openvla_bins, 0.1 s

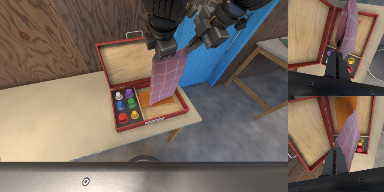R 175 -184 420, -33 28 90, 31 94 -17, 4. L 54 -149 395, 6 17 98, 31 93 -17, 3. Base. Head 0 54. Camera 682, 0 -59 -81

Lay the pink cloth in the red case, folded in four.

128 128 128 128 128 128 15 128 128 128 128 128 128 4 128 128 127 128 128
